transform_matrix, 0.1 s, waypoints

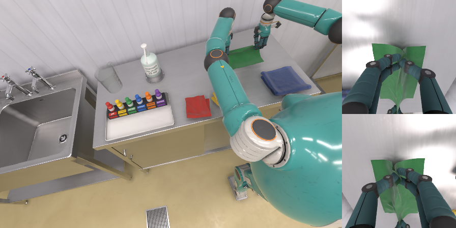R 624 -107 962, 5 0 -100, -100 1 -5, 0, tips 0 -9 145, 12 3 146, -12 2 146. L 629 98 963, 5 0 -100, 100 -1 5, 0, tips 0 8 145, 12 -4 146, -12 -3 146. Base. Camera -119 417 1665, 53 6 -85, -18 -97 -18
right matrix: -0.014 -0.999 0.050 0.624 -1.000 0.014 0.000 -0.107 0.000 -0.050 -0.999 0.962; gripper: 0.000; thumb: 0.000 -0.009 0.145; index: 0.012 0.003 0.146; middle: -0.012 0.002 0.146
left matrix: 0.014 0.999 0.050 0.629 1.000 -0.013 -0.004 0.098 -0.004 0.050 -0.999 0.963; gripper: 0.000; thumb: 0.000 0.008 0.145; index: 0.012 -0.004 0.146; middle: -0.012 -0.003 0.146
base: 0.000 0.000 0.000

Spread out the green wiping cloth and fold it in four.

right matrix: -0.014 -0.997 0.070 0.624 -1.000 0.014 0.001 -0.107 -0.002 -0.070 -0.998 0.992; gripper: 0.001; thumb: 0.000 0.016 0.131; index: 0.012 -0.015 0.136; middle: -0.012 -0.017 0.135
left matrix: 0.005 0.997 0.077 0.621 1.000 -0.005 -0.006 0.110 -0.005 0.077 -0.997 0.993; thumb: 0.000 -0.017 0.130; index: 0.012 0.016 0.135; middle: -0.012 0.015 0.135
